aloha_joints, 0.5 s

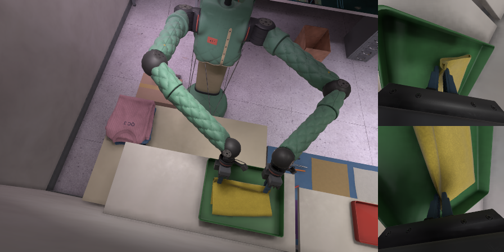R joints 111 7 -113 72 -95 63 -22, 1000 131 431, 54 0 -84, 84 1 54, 6. L joints 101 49 -95 86 75 -67 -48, 997 353 433, 55 0 -84, 84 1 55, 11. Torso joints 730. Camera 1160 -26 1434, -38 -4 -93, -20 98 4
[1.755, 0.847, -1.664, 1.505, 1.308, -1.163, -0.834, 0.10, 1.936, 0.121, -1.973, 1.251, -1.654, 1.094, -0.384, 0.06, 0.730]

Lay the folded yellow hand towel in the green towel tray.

[1.757, 0.847, -1.664, 1.505, 1.311, -1.167, -0.836, 0.06, 1.938, 0.123, -1.973, 1.255, -1.654, 1.096, -0.382, 0.06, 0.730]
